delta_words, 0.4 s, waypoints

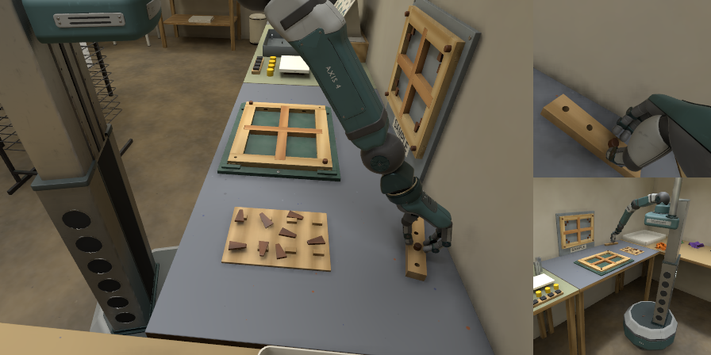R 328 526 455, 2 100 -1, 92 -3 -39, 19, tips 15 30 124, 24 64 126, 6 64 125. Base. Camera 1366, 1 62 79, 100 -1 0

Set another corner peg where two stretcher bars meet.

R down 6 tipaway 0 close 6t500506500i500495500m500496500
